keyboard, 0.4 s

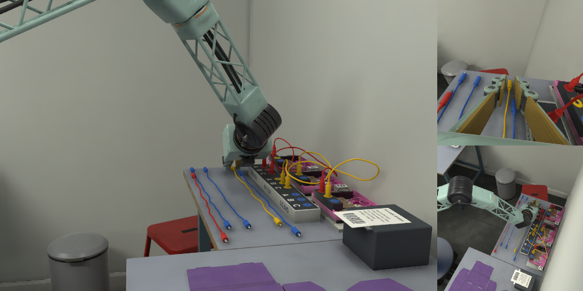R 45 355 1372, -15 50 85, 99 0 17, 20. Base. Camera 385, 0 21 98, 100 0 0

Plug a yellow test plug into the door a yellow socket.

> f3 w1
